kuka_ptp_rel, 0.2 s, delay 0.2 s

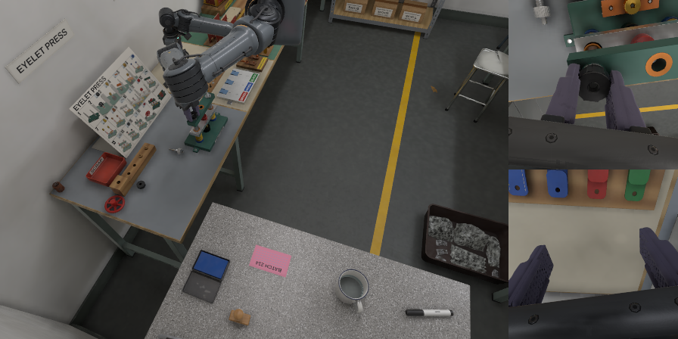R joints 18 -7 -7 92 -13 -111 21, 516 -137 935, 0 0 -100, 0 100 0, 94. L joints 101 64 -122 131 -70 -10 -60, 328 299 984, 0 -1 -100, -55 -84 1, 30. Torso joints 512. Base. Camera -63 1172 1919, 9 -55 -83, -99 -12 -4

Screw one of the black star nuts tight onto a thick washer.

L: PTP_REL {A1 -0.07, A2 -0.05, A3 0.09, A4 -0.06, A5 -0.10, A6 0.05, A7 -9.77}
L: GRIP(20.5)
